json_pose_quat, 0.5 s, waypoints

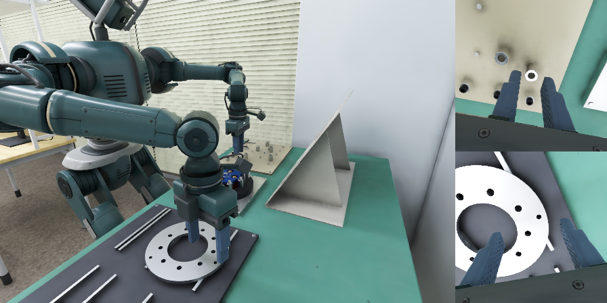R 576 -284 54, 0 0 -100, 97 -26 0, 65. L 412 195 48, 0 0 -100, 0 -100 0, 25. Base. Camera 780 -574 363, -44 82 -35, 89 46 -3
{"right": {"position": [0.576, -0.284, 0.054], "rotation": [0.000, 0.793, 0.609, 0.001], "gripper": 0.065}, "left": {"position": [0.412, 0.195, 0.048], "rotation": [0.001, -1.000, -0.001, 0.001], "gripper": 0.025}, "base": [0.000, 0.000, 0.000]}

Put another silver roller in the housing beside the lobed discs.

{"left": {"position": [0.412, 0.195, 0.031]}}
